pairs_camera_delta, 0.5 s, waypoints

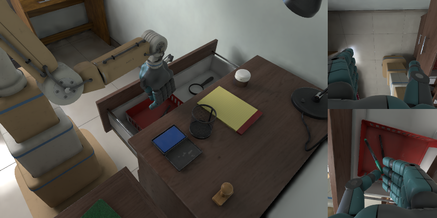R -33 -48 951, 1 66 75, 80 45 -40, 4, tips 0 -18 180, 43 12 184, 14 12 184, -14 12 184, -43 12 184. L -245 -646 1114, -2 66 75, 65 58 -49, 156, tips 0 97 180, 43 -93 183, 14 -93 183, -14 -93 183, -43 -93 183. Camera 863, 2 -66 -75

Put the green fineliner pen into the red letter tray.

R: position x=-11 y=+70 z=+65 rotation rx=+0.4 ry=+0.5 rz=+2.0 grip=-4 thumb thumb_x=+0 thumb_y=+6 thumb_z=-2 index index_x=+0 index_y=-3 index_z=-1 middle middle_x=+0 middle_y=-3 middle_z=-1 ring ring_x=+0 ring_y=-3 ring_z=-1 little little_x=+0 little_y=-3 little_z=-1 | L: position x=+0 y=+0 z=+0
